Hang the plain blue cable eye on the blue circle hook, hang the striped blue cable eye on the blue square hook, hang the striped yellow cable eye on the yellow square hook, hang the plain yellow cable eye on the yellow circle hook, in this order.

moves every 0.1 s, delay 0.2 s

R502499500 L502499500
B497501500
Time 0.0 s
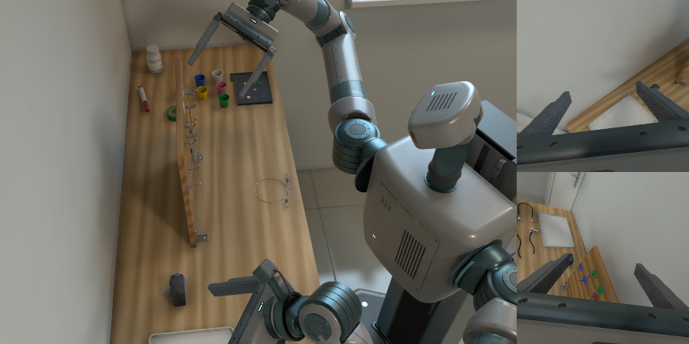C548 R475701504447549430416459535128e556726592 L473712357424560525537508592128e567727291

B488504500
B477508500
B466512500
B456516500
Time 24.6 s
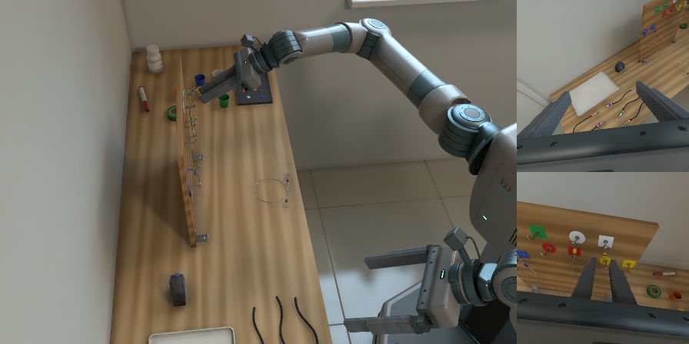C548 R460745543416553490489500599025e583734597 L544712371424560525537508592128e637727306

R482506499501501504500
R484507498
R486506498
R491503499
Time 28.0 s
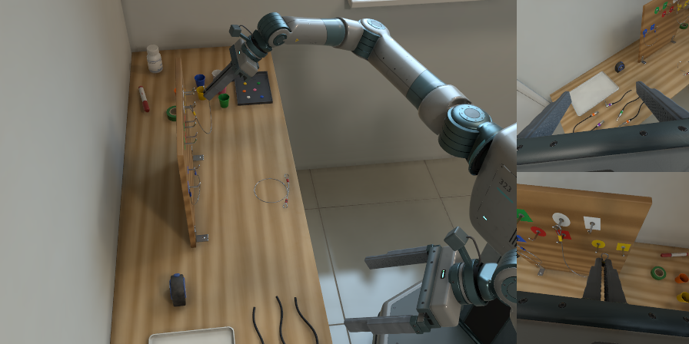C548 R462753552431570482485510598006e583734596 L544712371424560525537508592128e637727306

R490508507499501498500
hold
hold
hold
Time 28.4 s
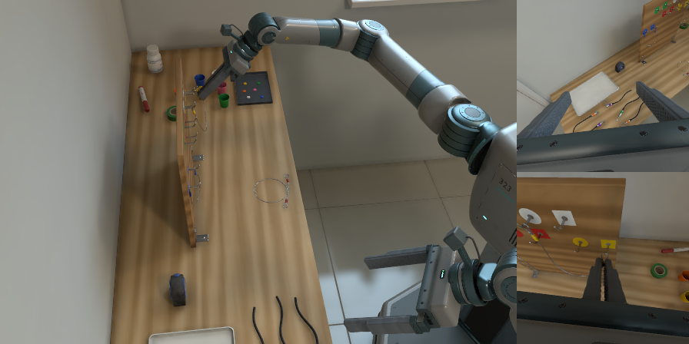C548 R457759559433571480487516598006e581735596 L543712371424560525537508592128e637727306

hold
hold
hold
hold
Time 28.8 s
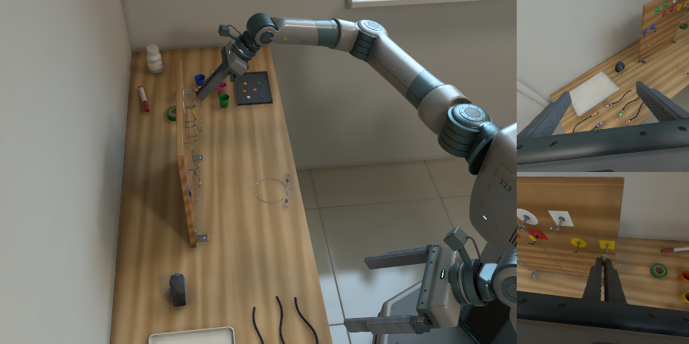C548 R457759559433571480487516598006e581735595 L544712371424560525537508592128e637727306

hold
R499501500500499493500
R498504500501498486500
R497506499501498483500
R497507498501498485500
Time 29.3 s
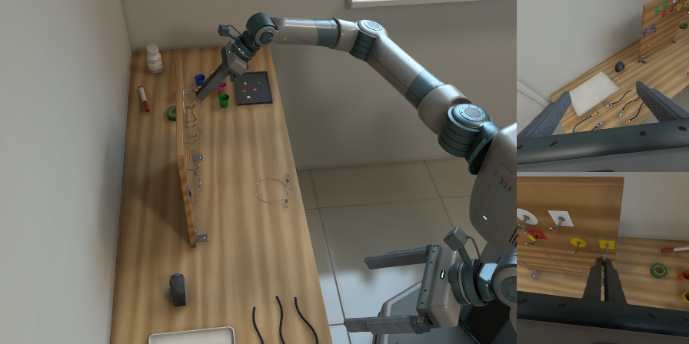C548 R457759559434572480487516598006e580735595 L544712371424560525537508592128e637727306

R498507498500500490500
R498506499498501496500
R497505498496501501500
R496504498493502506500
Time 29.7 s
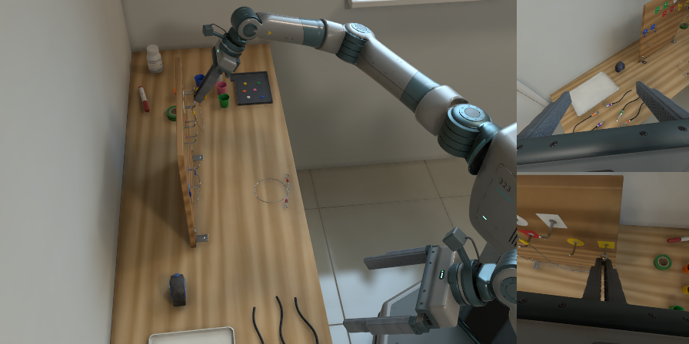C548 R455762559447582479488518598006e570733589 L543712371424560525537508592128e637727306

R494502497490502510500
R494501495488502514500
R494500495486502516500
R494498495486502517500
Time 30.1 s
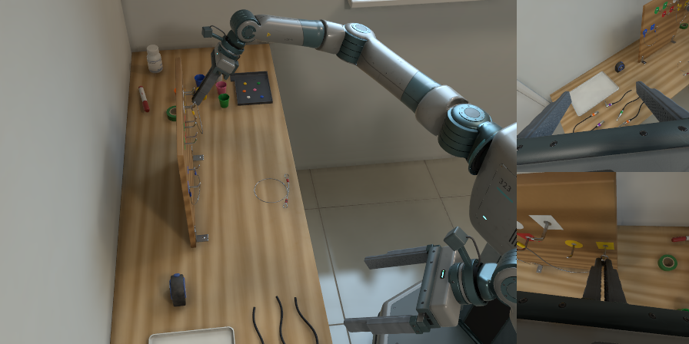C548 R453764558444579475489523597006e572734590 L544712371424560525537508592128e637727306

R496498497489501513500
hold
hold
hold
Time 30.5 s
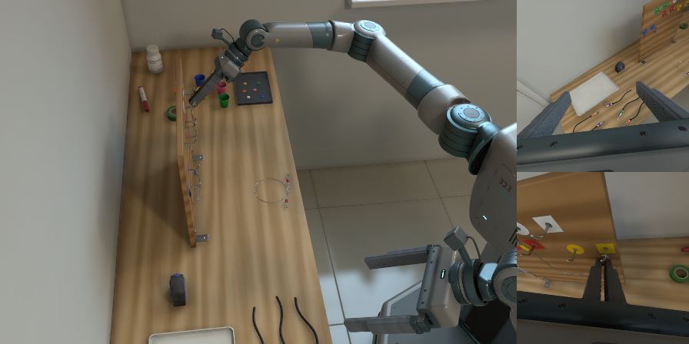C548 R451765557431564466486535593006e580735595 L544712371424560525537508592128e637727306

hold
R502498500
hold
hold
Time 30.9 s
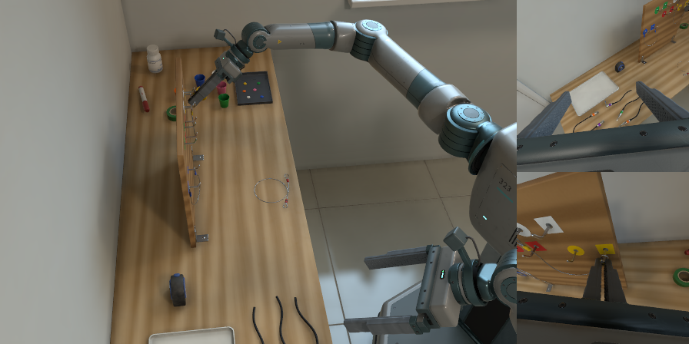C548 R450764557430561464485537592006e581735596 L543712371424560525537508592128e637727306

hold
hold
hold
R501498499500500500540
R501498499500500500540
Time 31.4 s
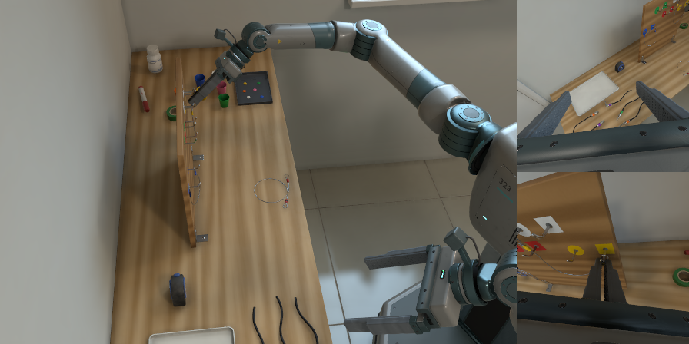C548 R451764557430561464485537592006e582735596 L544712371424560525537508592128e637727306

R501498499500500500540
R502498500500500500519
hold
hold
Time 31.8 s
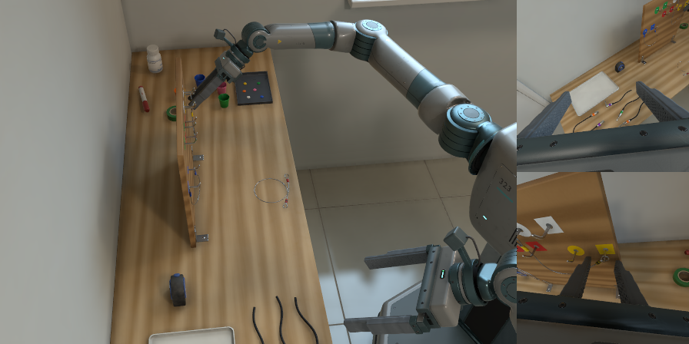C548 R451764557430561464485537592054e581735596 L544712371424560525537508592128e637727306

R505499500
R512500500
R522499500501500501500
R533497498502501502500e528501513
R535489488505501504496e528501512
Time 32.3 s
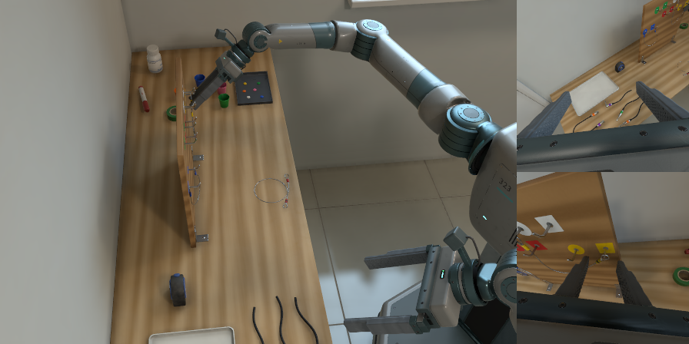C548 R452764557430561464485537592054e582735596 L543712371424560525537508592128e637727306

R529479471510502506500e517499507
R518470457514503508487e498497499
R508465448517504510500e483497493
R502464446518504511490
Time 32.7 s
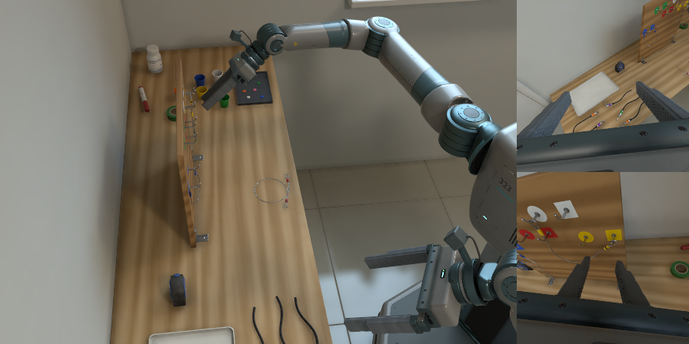C548 R461762554427560468485532594050e591735600 L544712371424560525537508592128e637727306

R499464449517504511500
R498467456514503509496
R499473466511502507500
R500482477507501505500
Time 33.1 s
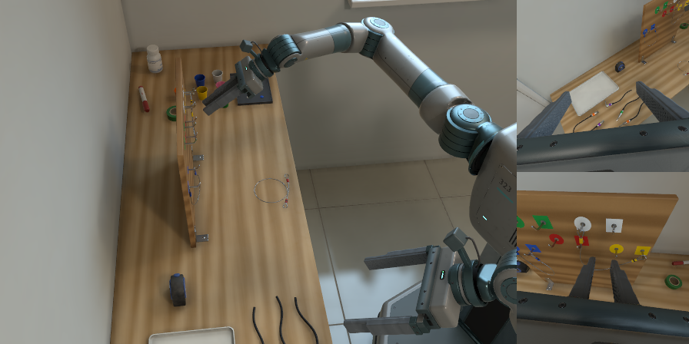C548 R463752537420557483487511599030e584734597 L543712371424560525537508592128e637727306

R501490488504501503500
R501495495
hold
hold
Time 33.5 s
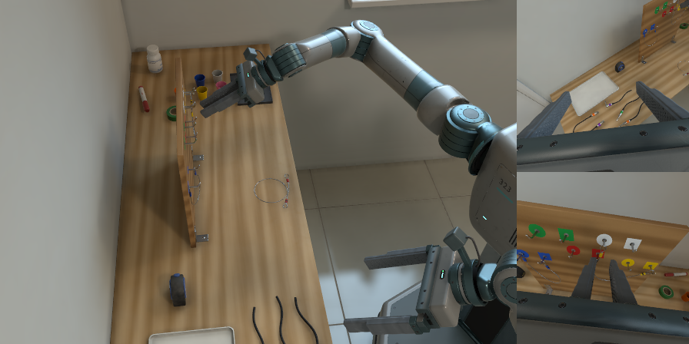C548 R462745529416553490489501599026e577733593 L543712371424560525537508592128e637727306

hold
hold
R495497497498500499496
R489497495495500498494
R485499494495500497500
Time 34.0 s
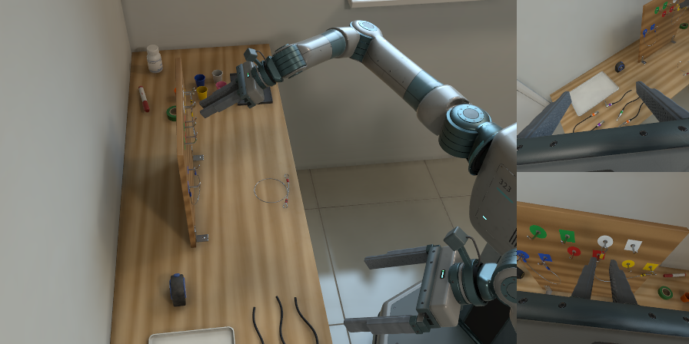C548 R462745528416553490489500599025e576733593 L544712371424560525537508592128e637727306

R484503495496500498500
R485505496
R487506498
R492504499
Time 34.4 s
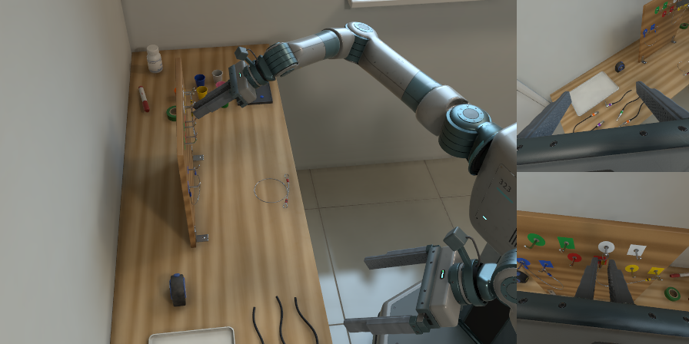C548 R457746527417555488489506599020e573733591 L543712371424560525537508592128e637727306

hold
hold
R501499499500500500480
hold
